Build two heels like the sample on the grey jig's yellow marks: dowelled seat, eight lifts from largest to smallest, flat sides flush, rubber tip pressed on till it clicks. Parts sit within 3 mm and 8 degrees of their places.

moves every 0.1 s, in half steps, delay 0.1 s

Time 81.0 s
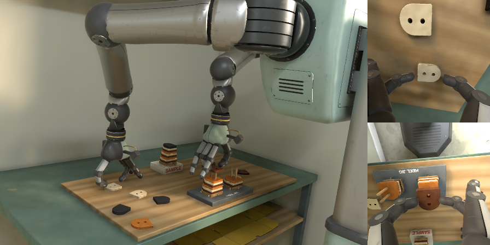C511 R535581510500600500429500430036t500472629i523584643m500526631r477578645e568479568 L456602509500600500440500420050t500534631i523400631m500467632r477397629e459484449

R502498500
R502500500
R504504499500498502500 L502504500500502500500
R504506499499498504500 L502508500500504500500
R504508501 L502512500
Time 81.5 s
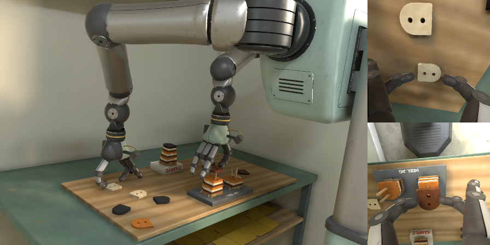C511 R535581510500600500429500429036t500472629i523584643m500526631r477578645e568480568 L456602509500600500439500421050t500534631i523400631m500467632r477397629e459484450

R504510501 L502512498t500497498i500498498m500503498
R502512500 L502508498t500496498m500505498
R502514498 Lt500496499m500505499
R502514498 Lm500505500
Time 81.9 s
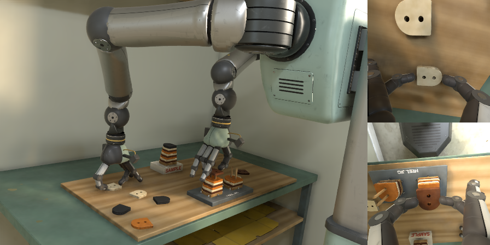C511 R535584511499600500430499429036t500472629i523584643m500526631r477578645e568482568 L456605509500600500438500421046t500533629i523400632m500469631r477397629e460486450

R502514500 Lt500501501m500502499
R502512500 Lt500499500i500499499m500505498r500502502
R502508498t500506497i500503498m500490496 Lt500497499i500501500m500508497r500504503
Rt500501500i500501500m500499500 Lt500495498m500507498r500504503
